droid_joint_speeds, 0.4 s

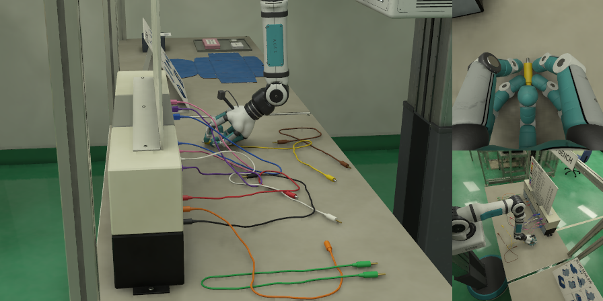R joints -7 86 97 -159 52 -34, 611 1 10, 73 -19 -66, -66 -44 -61, 23, tips 0 -25 147, 24 -8 146, 10 8 143, 13 -17 93, -9 -5 141. Torso joints 970. Base. Camera 815 1959 716, -12 -93 -35, -99 12 0

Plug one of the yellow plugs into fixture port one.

[0.00, -0.06, 0.06, 0.00, 0.00, 0.00, 0.95, 0.000, 0.000, 0.000, 0.000, 0.000, 0.000, 0.000, 0.000, 0.000, 0.000, 0.000, 0.000, 0.000, 0.000, 0.000, 0.000, 0.000, 0.000, 0.000]
